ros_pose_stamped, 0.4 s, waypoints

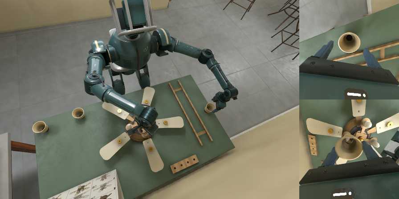R 570 -112 288, -1 0 -100, -89 -45 1, 74. L 556 466 113, 0 0 -100, 85 -53 0, 91. Base. Camera 715 -228 1024, -36 25 -90, 37 92 11
right_pose: {position: {x: 0.5697, y: -0.1124, z: 0.2880}, orientation: {x: 0.851, y: -0.525, z: -0.007, w: 0.002}}
right_gripper: {position: 0.0738}
left_pose: {position: {x: 0.5561, y: 0.4662, z: 0.1126}, orientation: {x: -0.875, y: -0.484, z: -0.001, w: 0.002}}
left_gripper: {position: 0.0911}
base: {forward: 0.0000, left: 0.0000, turn_left: 0.000}

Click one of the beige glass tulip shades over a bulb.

right_pose: {position: {x: 0.5767, y: -0.0975, z: 0.2897}, orientation: {x: 0.851, y: -0.526, z: -0.004, w: 0.000}}
right_gripper: {position: 0.0640}
left_pose: {position: {x: 0.5561, y: 0.4661, z: 0.1129}, orientation: {x: -0.875, y: -0.484, z: -0.001, w: 0.002}}
base: {forward: 0.0000, left: -0.0001, turn_left: 0.000}
